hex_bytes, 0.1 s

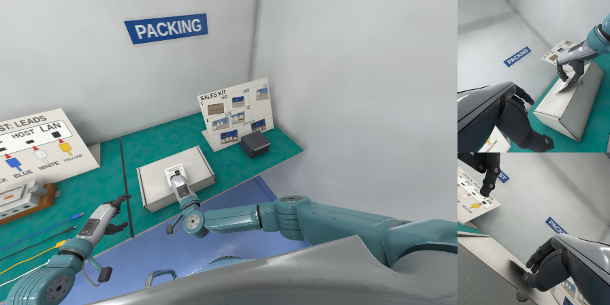R -209 551 309, -36 68 64, -29 -73 62, 10, tips 15 31 124, 21 56 126, 5 56 125. L -345 518 176, 3 85 53, -5 53 -85, 51, tips 15 -2 124, 15 -92 126, 7 -44 74. Base. Head -12 50. Camera 656, 0 77 64, 100 0 0

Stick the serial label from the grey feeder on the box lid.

7FD80E7FF800800800F118008008008008008008008107FA800800800800800800777800800800800800800800800800800800800800800
